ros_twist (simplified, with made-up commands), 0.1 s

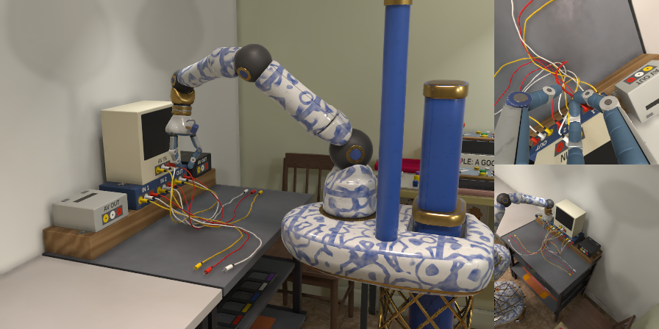R 593 -23 218, 3 15 -99, 90 43 10, 15, tips 0 -34 147, 6 -1 144, -7 0 143. Base. Camera -211 1329 608, 38 -89 -25, -92 -39 -2

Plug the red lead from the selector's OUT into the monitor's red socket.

twist: {linear: {x: 0.003, y: -0.191, z: -0.028}, angular: {x: 0.06, y: 0.03, z: -0.73}}
gripper: {position: 0.013}
thumb: {thumb_x: 0.000, thumb_y: 0.000, thumb_z: 0.000}
index: {index_x: 0.000, index_y: 0.000, index_z: 0.000}
middle: {middle_x: 0.000, middle_y: 0.000, middle_z: 0.000}
cmd_vel: {linear: {x: 0.000, y: 0.000}, angular: {z: 0.00}}
